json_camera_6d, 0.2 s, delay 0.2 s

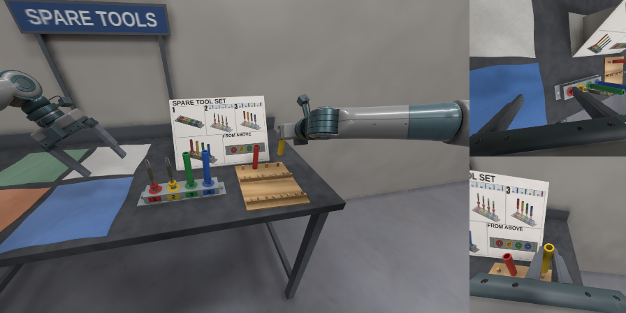R 190 -80 701, -14 1 99, 99 -8 14, 21. L -428 23 569, 41 73 55, 89 -46 -6, 128. Base. Head -11 32. Camera 449, 0 -85 -53
{"right": {"position": [0.190, -0.080, 0.701], "rotation": [-0.079, -0.997, 0.004, 0.987, -0.078, 0.138], "gripper": 0.021}, "left": {"position": [-0.428, 0.023, 0.569], "rotation": [-0.210, -0.509, 0.835, 0.885, -0.461, -0.059], "gripper": 0.128}, "base": [0.000, 0.000, 0.000], "head": [-0.201, 0.550]}

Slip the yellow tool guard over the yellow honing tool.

{"right": {"position": [0.161, -0.135, 0.646], "rotation": [-0.080, -0.997, 0.004, 0.987, -0.078, 0.138], "gripper": 0.011}, "left": {"position": [-0.428, 0.023, 0.569], "rotation": [-0.210, -0.510, 0.834, 0.885, -0.461, -0.059], "gripper": 0.128}, "base": [0.000, 0.000, 0.000], "head": [-0.201, 0.550]}
